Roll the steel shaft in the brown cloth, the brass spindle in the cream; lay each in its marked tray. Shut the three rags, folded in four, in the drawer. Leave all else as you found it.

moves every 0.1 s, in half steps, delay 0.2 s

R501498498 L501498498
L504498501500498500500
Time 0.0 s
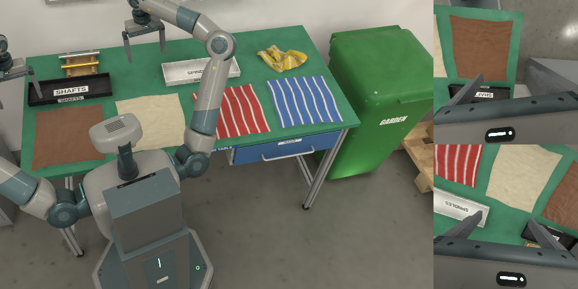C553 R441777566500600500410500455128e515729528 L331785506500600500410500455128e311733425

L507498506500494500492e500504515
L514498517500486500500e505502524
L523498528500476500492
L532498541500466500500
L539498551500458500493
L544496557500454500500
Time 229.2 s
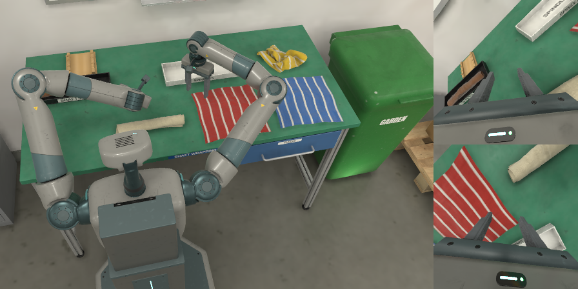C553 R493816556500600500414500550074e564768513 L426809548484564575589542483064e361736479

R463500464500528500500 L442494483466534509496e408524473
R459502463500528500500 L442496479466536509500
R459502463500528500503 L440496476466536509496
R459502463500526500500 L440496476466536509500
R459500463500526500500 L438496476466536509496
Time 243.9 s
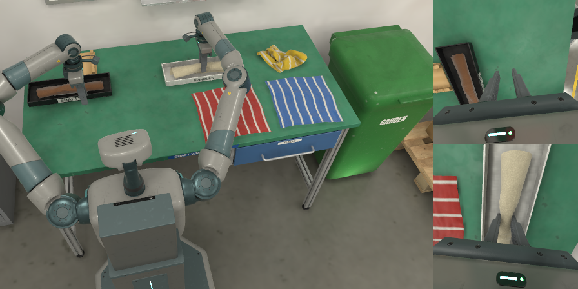C553 R499831611500600500476500597026e532775532 L380806531500600500524500403033e321754470

hold
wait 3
R499494496
R497494495
hold
hold
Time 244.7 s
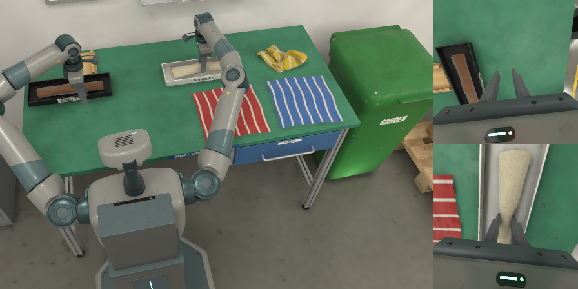C553 R498832612500600501476499597026e531776533 L380806531500600500524500403033e321754470

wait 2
R499494496
hold
R499496496
R501498496
R501500498
R501500498
R499500498
R499500498
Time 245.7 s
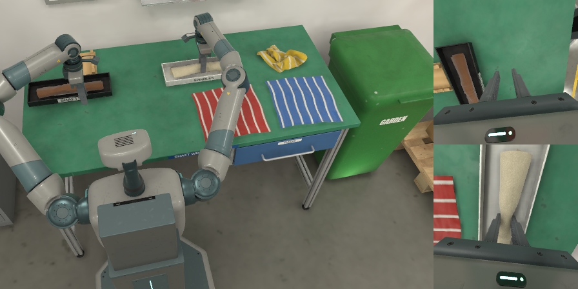C553 R498833612500600501476499597026e531776533 L380806531501600500524500403033e321754470

R499498498
R499498498
R499500498
R499502498
hold
R499494498
hold
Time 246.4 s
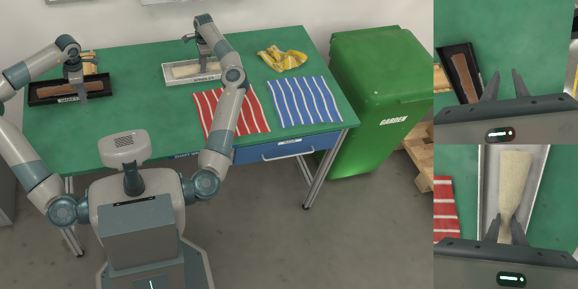C553 R498834612500600501476499597026e531776533 L380806531501600500524500403033e321754470

hold
hold
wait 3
R501494496
R501494496500500500509
hold
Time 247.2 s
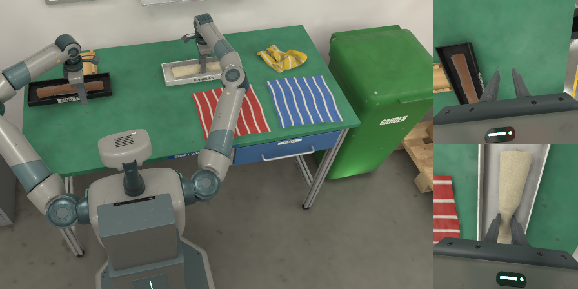C553 R498834612500600500476500597026e531776533 L380806531500600500524500403033e321754470

R499498496500500500510
R499500498500500500503
hold
R501500498500500500506
hold
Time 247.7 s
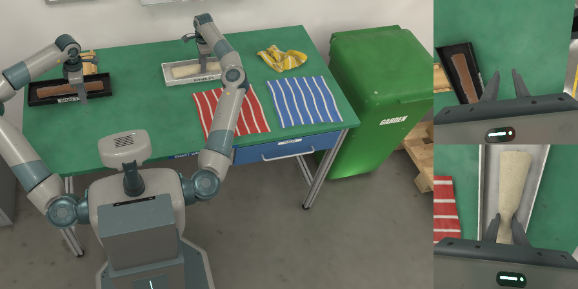C553 R498833612500600500476500597030e531776533 L380806531501600500524500403033e321754470

hold
R499498496500500500508
hold
hold
hold
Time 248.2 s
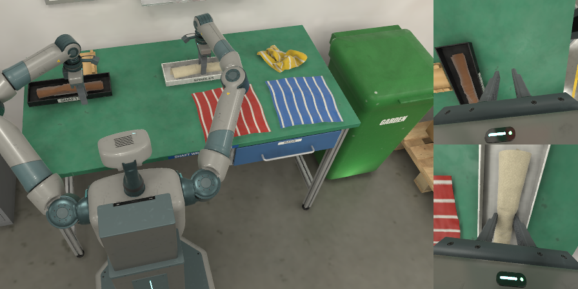C553 R498834612500600500476500597044e531776533 L380806531501600500524500403033e321755470

R501496498500500500510
hold
hold
hold
R499498498500500500510
hold
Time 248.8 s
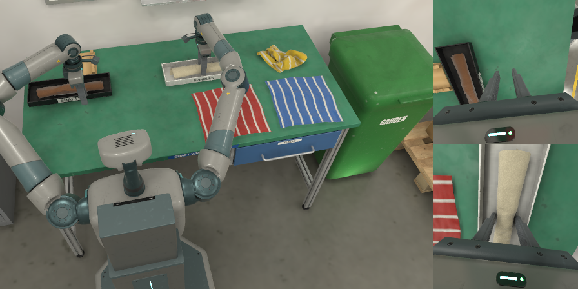C553 R498833612500600500476500597054e531776533 L380806531501600500524500403033e321754470

hold
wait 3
R501492496
R501486496
R501474498
R499464498
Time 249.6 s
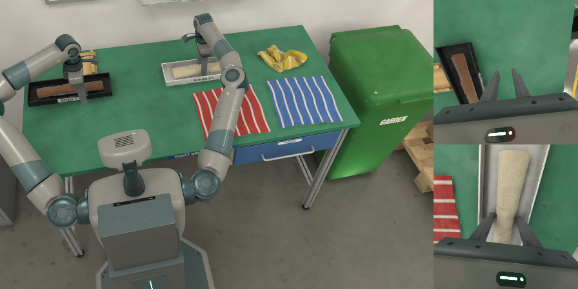C553 R498833612500600500476500597064e531776533 L380806531501600500524500403033e321754470

R499452498
R500442494500500500497
R503432488
R508424479500500500494
R514414467
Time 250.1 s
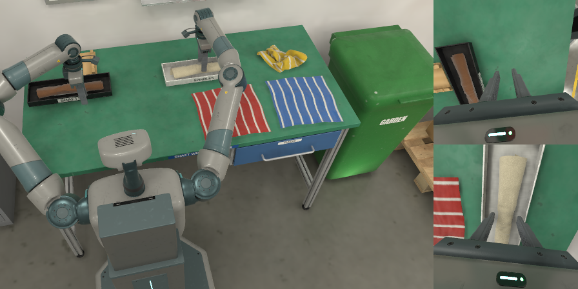C553 R498826612500600500476500597061e529774533 L380806531501600500524500403033e321754470

R518408453500500500492
R523398444
R527396437500500500495
R527400437
R523412442
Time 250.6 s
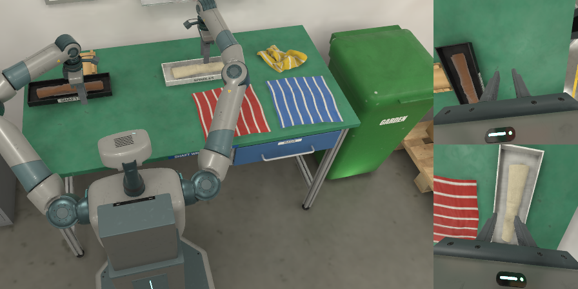C553 R501809605500600500476500597042e531766529 L380806531501600500524500403033e321754470

R518430453
R512450466
R508470479
R503484488498500499497
hold
